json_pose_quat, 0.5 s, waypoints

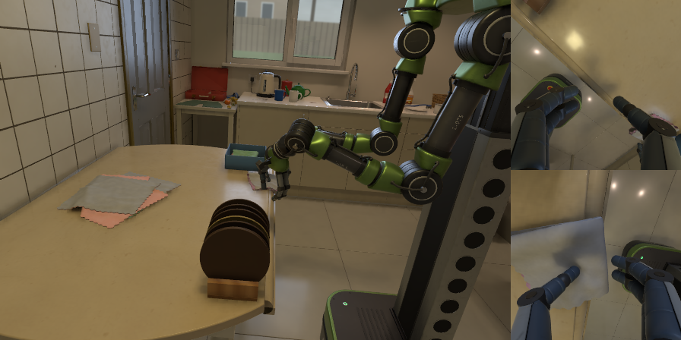R 523 -276 797, 4 1 -100, -97 -25 -4, 45, tips 0 -32 145, 12 30 146, -12 30 146. L 549 93 908, 9 -10 -99, 66 -74 14, 50, tips 0 34 145, 12 -33 146, -12 -33 147. Base. Camera 566 1030 1342, 4 -93 -36, -100 -6 6
{"right": {"position": [0.523, -0.276, 0.797], "rotation": [0.016, -0.789, 0.614, -0.012], "gripper": 0.045, "thumb": [0.000, -0.032, 0.145], "index": [0.012, 0.030, 0.146], "middle": [-0.012, 0.030, 0.146]}, "left": {"position": [0.549, 0.093, 0.908], "rotation": [0.066, 0.932, 0.357, 0.025], "gripper": 0.050, "thumb": [0.000, 0.034, 0.145], "index": [0.012, -0.033, 0.146], "middle": [-0.012, -0.033, 0.147]}, "base": [0.000, 0.000, 0.000]}

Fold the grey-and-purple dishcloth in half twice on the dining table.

{"right": {"position": [0.519, -0.273, 0.789], "rotation": [0.097, -0.762, 0.635, -0.082], "gripper": 0.047, "thumb": [0.000, -0.034, 0.146], "index": [0.012, 0.031, 0.147], "middle": [-0.012, 0.031, 0.147]}, "left": {"rotation": [0.065, 0.932, 0.357, 0.024]}}
